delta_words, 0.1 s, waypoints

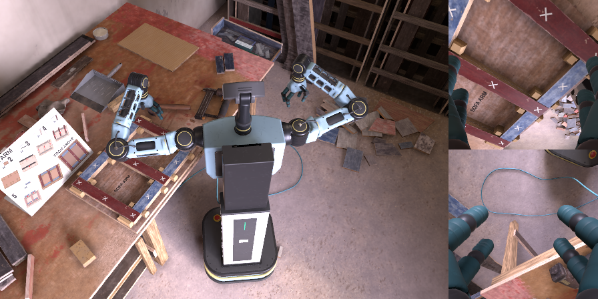R 321 1320 1250, 0 100 -1, -91 -1 -41, 63, tips 19 -40 131, 19 39 131, -19 40 131, -19 -39 131. L -377 1339 1174, 0 100 0, 100 0 7, 112, tips 19 66 131, 19 -66 131, -19 -66 131, -19 66 131. Base. Camera 2382, -1 81 59, 100 1 0

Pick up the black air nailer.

R left 1 open 1t500499500i500501500m500501500r500500500 L right 0 tipaway 0 B505495453
